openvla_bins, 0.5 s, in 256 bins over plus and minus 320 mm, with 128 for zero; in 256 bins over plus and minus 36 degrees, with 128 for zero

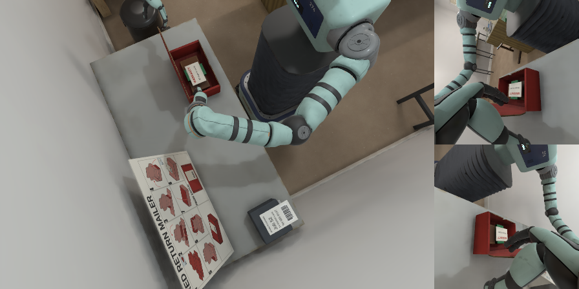R -229 -453 903, -20 50 84, 89 46 -6, 63, tips 13 2 104, 18 77 105, 3 77 105. L -78 -132 843, -39 8 92, -23 96 -19, 69, tips 13 1 104, 17 -79 106, 3 -82 105. Base. Camera 1772, 0 -18 -98

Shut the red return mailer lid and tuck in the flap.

139 147 124 127 128 132 197 128 128 128 128 128 128 128 128 128 119 109 131 128 127 127 192 128 127 128 128 128 128 128 128 128 128 128 128
